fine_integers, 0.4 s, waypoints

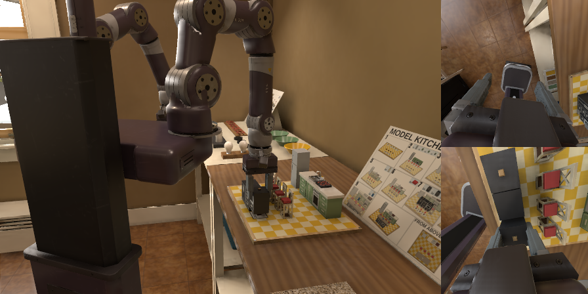R 255 -306 85, 0 0 -100, 50 -87 0, 47. L 453 99 163, 0 0 -100, 0 -100 0, 94. Base. Camera -613 -504 493, 90 33 -28, 34 -94 -2
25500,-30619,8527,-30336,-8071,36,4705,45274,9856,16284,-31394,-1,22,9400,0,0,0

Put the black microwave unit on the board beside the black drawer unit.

25525,-30542,8010,-30310,-8114,-32,3511,45199,9840,16319,-31404,0,9,9400,10,13,-4
